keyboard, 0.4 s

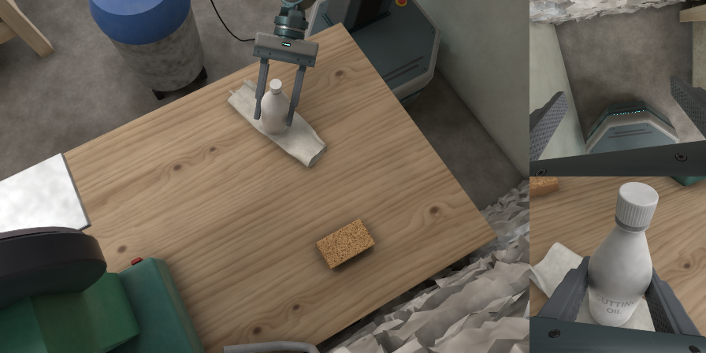R 7 695 345, -19 57 -80, -97 0 23, 61. L 736 605 369, 0 100 0, -88 0 -47, 128. Camera 765, -2 96 29, 100 2 0

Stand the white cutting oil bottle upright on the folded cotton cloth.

R> z44
